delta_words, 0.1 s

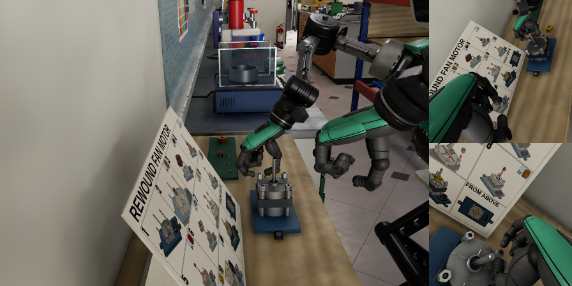R 95 425 792, 7 99 -8, -100 7 4, 10, tips 16 29 106, 18 65 107, 7 44 68, -10 40 61, -22 40 55. L 180 271 474, -2 100 1, 69 2 -72, 8, tips 17 -30 106, 18 -64 108, 6 -43 75, -10 -40 66, -22 -39 60. Base. Camera 1363, -1 39 92, 100 3 0

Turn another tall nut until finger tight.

R right 0 tipaway 0 close 1t501501500i500500500m500500504r500500504l501498502 L right 0 open 1t500500500i500500500m501500500r501500500l500500500 B500500500
